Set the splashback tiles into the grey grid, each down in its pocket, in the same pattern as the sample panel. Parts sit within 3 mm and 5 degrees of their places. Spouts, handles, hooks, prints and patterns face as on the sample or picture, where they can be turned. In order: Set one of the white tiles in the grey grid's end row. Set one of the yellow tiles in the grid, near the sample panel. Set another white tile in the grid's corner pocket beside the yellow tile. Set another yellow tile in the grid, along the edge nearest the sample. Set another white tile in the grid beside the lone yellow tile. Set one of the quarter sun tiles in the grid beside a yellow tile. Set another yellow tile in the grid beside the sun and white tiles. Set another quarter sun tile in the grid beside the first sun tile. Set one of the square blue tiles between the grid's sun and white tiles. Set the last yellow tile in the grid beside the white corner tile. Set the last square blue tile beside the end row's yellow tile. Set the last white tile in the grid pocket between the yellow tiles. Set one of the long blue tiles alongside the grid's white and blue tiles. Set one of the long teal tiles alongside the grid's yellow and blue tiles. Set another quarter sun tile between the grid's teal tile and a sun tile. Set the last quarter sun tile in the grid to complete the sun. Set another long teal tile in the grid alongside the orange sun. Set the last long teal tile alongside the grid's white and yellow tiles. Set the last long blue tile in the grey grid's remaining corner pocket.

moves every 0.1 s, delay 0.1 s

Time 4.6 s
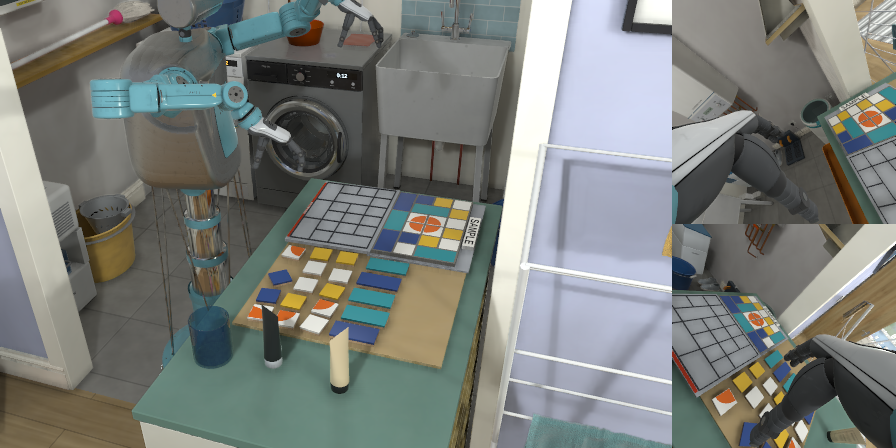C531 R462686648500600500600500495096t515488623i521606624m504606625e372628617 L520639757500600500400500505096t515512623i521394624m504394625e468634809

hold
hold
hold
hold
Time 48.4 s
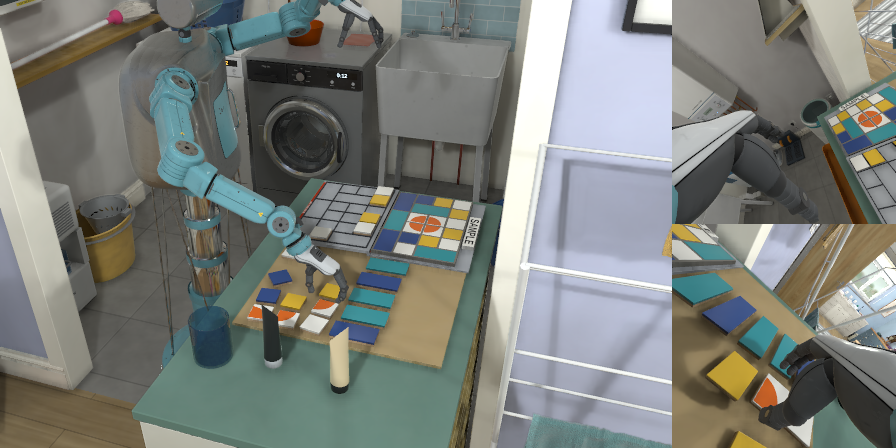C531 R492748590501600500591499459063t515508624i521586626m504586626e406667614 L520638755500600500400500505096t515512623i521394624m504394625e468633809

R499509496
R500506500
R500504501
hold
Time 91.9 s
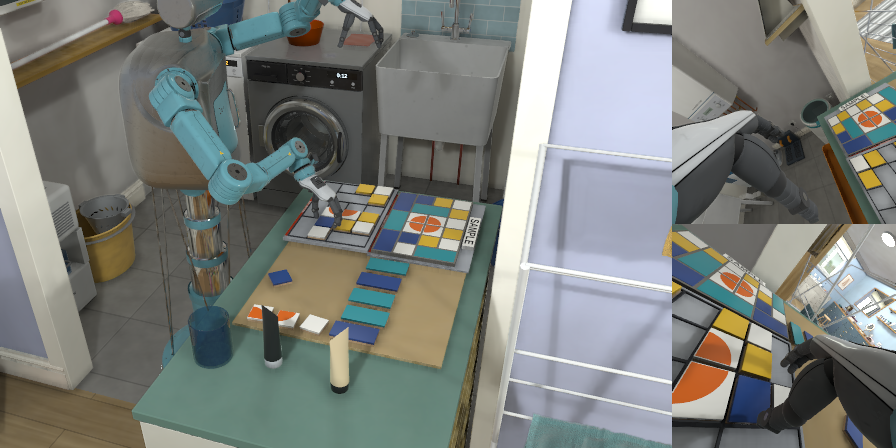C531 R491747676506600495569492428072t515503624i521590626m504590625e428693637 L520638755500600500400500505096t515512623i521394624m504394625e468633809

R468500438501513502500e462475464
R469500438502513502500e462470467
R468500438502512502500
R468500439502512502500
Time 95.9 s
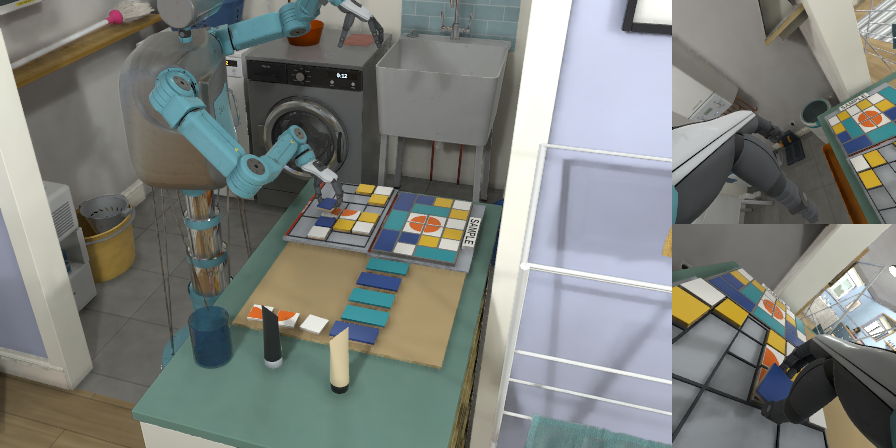C531 R496746706509599490582487444048t516514624i521578626m504578625e441699658 L520639755500600500400500505096t515512623i521394624m504394625e468633809

R524500563499488498500e517496552
R522500558499488497500e513494547
R518500550499489497500e509493540
R514500536500491498500
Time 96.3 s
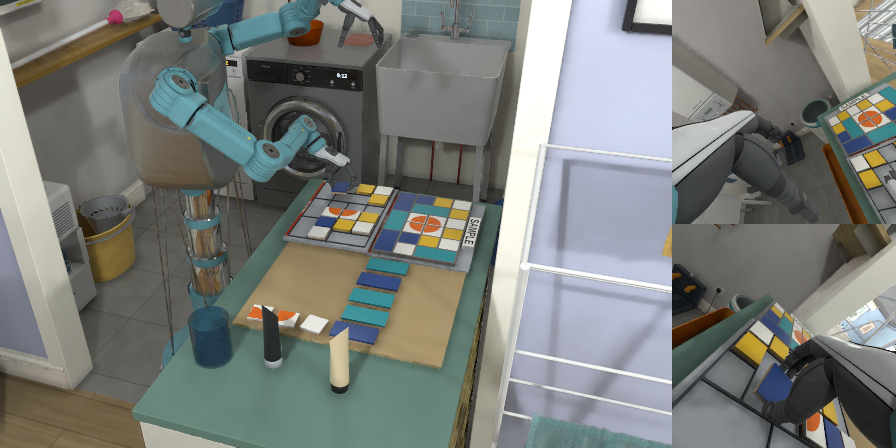C531 R505746729513599489589484457048t515514624i521578625m504578625e449697679 L520638755500600500400500505096t515512623i521394624m504394625e468633809

R510500523500493499500
R505503511500496499500
R501505503
R499506500
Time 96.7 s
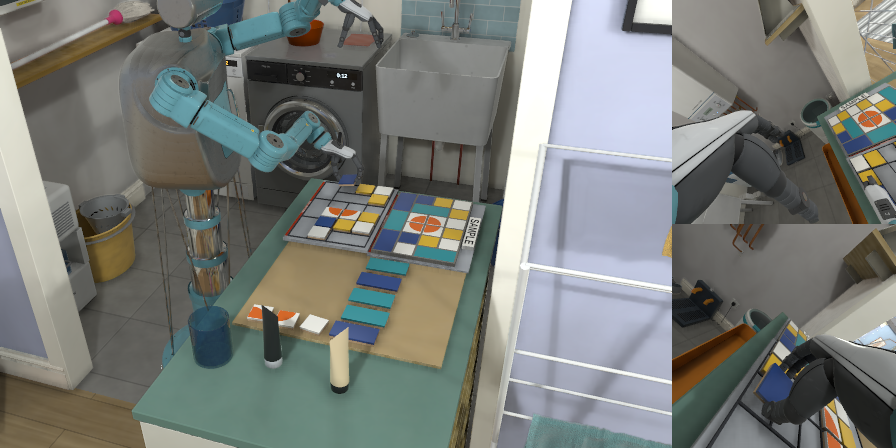C531 R511746743516598490593481469048t515514624i521578625m504578625e451695688 L520639755500600500400500505096t515512623i521394624m504394625e468633809

R500504499
R500502500
hold
hold
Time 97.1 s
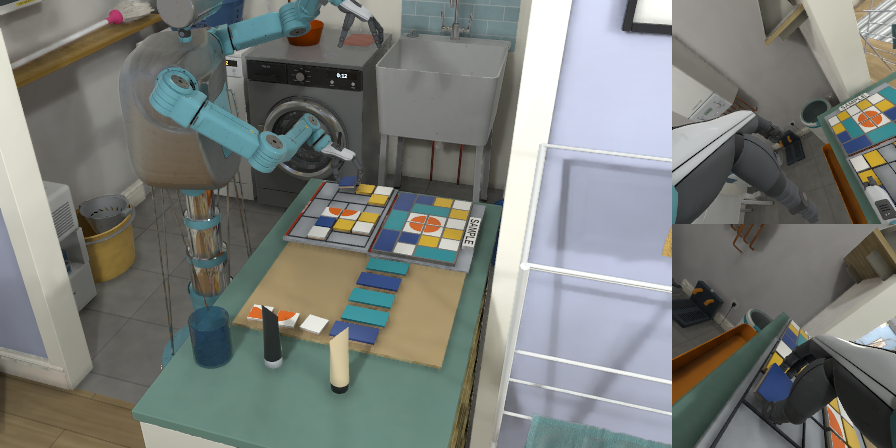C531 R511748743517598490593481469048t515514624i521578625m504578625e450696688 L520639755500600500400500505096t515512623i521394624m504394625e468633809

hold
R501503501498500499500
R501507501497500498500
R500509501
R500507501
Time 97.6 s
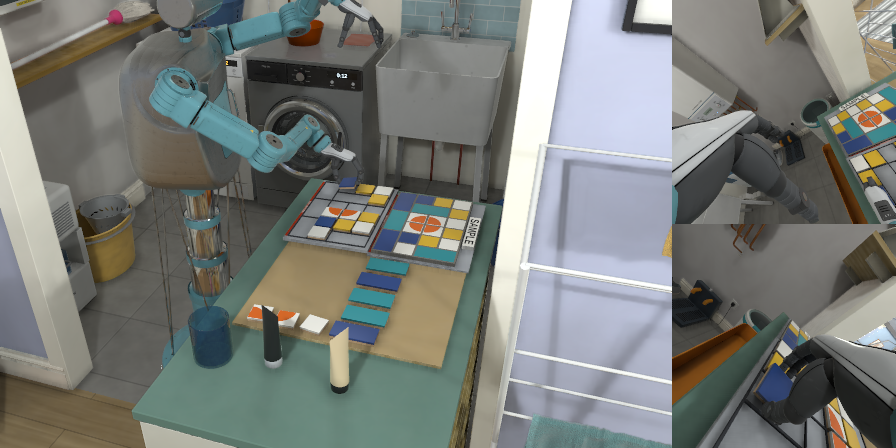C531 R511749743518598488593479469048t515514624i521578625m504578625e450697690 L520639755500600500400500505096t515512623i521394624m504394625e468633809

R499505501502500499500
R498503501504500499500
hold
R499501500
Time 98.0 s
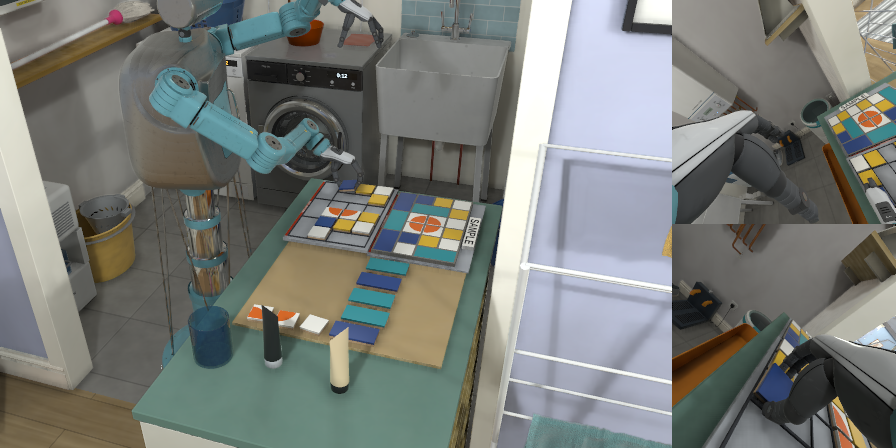C531 R511751744519598490593478469048t515515624i521578625m504578625e449698690 L520638755500600500400500505096t515512623i521394624m504394625e468633809

hold
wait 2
R500501499
R500501498
hold
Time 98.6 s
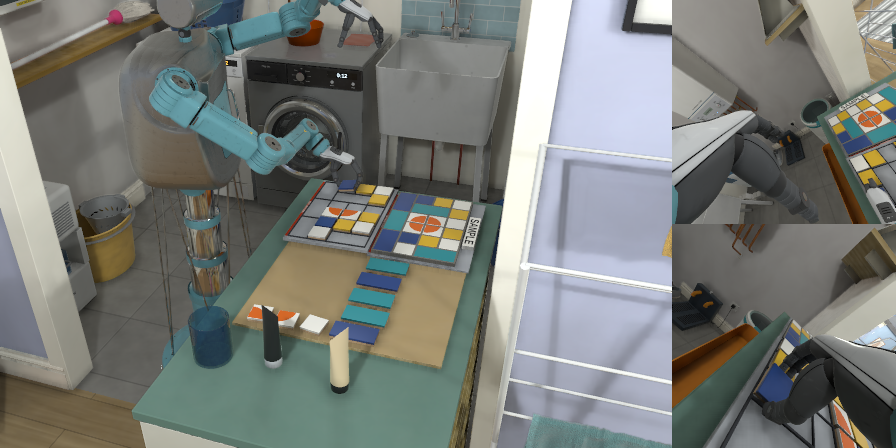C531 R511751744519598491593479469048t515515624i521578625m504578625e449698689 L520639755500600500400500505096t515512623i521394624m504394625e468633809

hold
hold
Rt500512499i500493499m501494499
R500501499501500500500t500504500i500497500m500498500
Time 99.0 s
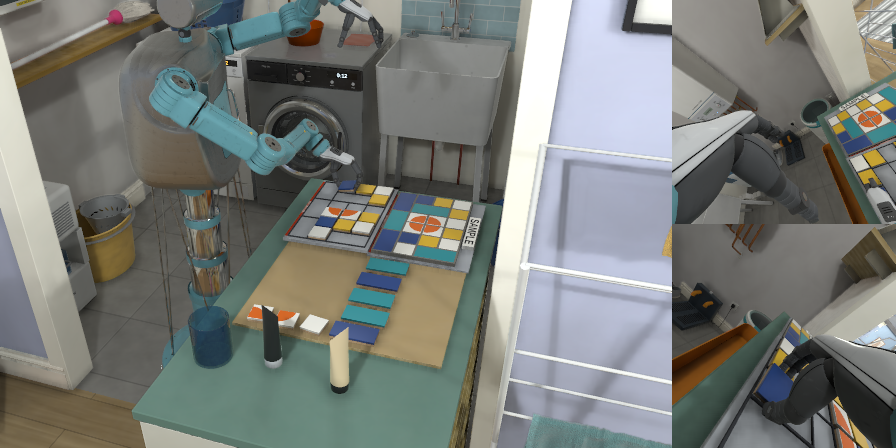C531 R510751743519598491593479469048t515515624i521578625m504578625e449698689 L520639755500600500400500505096t515512623i521394624m504394625e468633809

Rt500499500i500501500m500501500
R500500500t500499500m500502500
R500499500500500501500t500499500i500502500m500502500
R500497500t500498500i500502500m500502500
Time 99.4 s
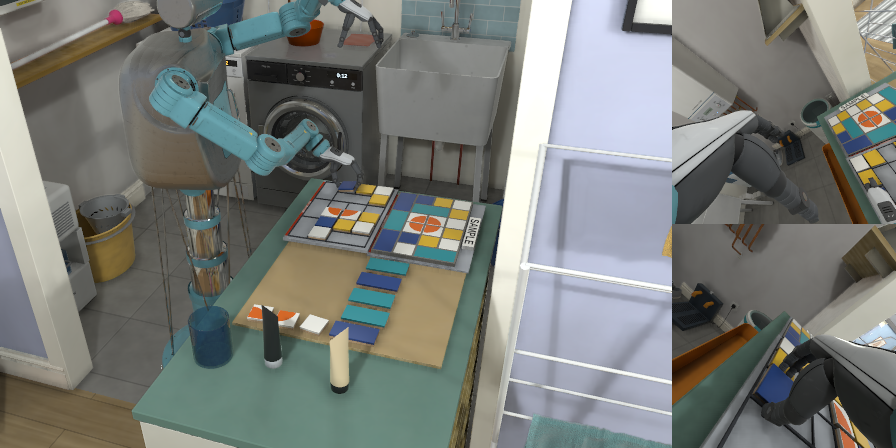C531 R510752743519598491593479469052t515513624i521579625m504579625e449698688 L520639755500600500400500505096t515512623i521394624m504394625e468633809

R500491500t500494500i500506500m500506500
R500485499500501500500t500495500
R497481492501504501500
R491480483501509502500e504495488
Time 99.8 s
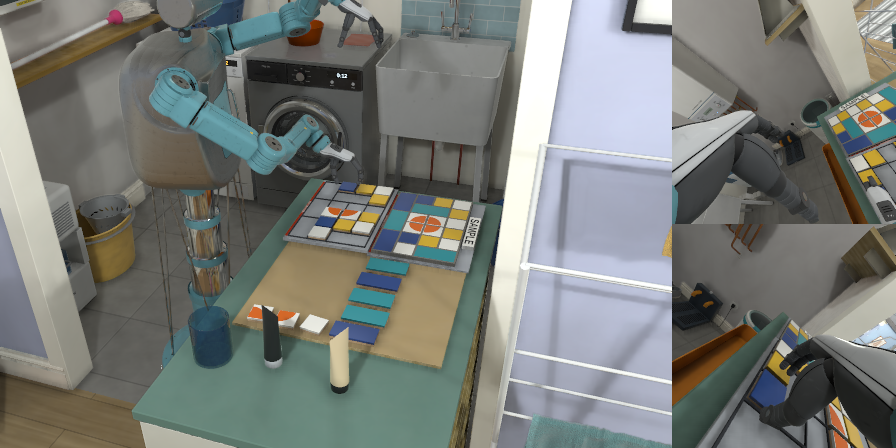C531 R510748743518598491593480468061t515508624i521585625m504585625e449697688 L520638755500600500400500505096t515512623i521394624m504394625e468633809

R484482470501515503500e501498482
R479484460502519503500t501500500e497502476
R474483451502521503500e493505468
R472482446502521503500e499493461
